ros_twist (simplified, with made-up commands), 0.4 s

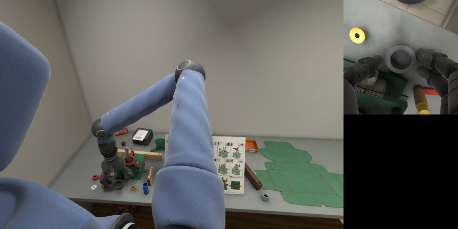R 510 159 37, -1 -1 -100, -42 91 0, 61, tips 0 -43 176, 15 41 178, -15 40 178. Base. Camera 10 -239 798, 84 16 -51, 19 -98 -1

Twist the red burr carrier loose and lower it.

twist: {linear: {x: 0.000, y: 0.000, z: 0.012}, angular: {x: 0.00, y: 0.00, z: 0.00}}
gripper: {position: 0.060}
thumb: {thumb_x: 0.000, thumb_y: 0.015, thumb_z: 0.000}
index: {index_x: 0.000, index_y: -0.004, index_z: 0.001}
middle: {middle_x: 0.000, middle_y: -0.003, middle_z: -0.001}
cmd_vel: {linear: {x: 0.000, y: 0.000}, angular: {z: 0.000}}
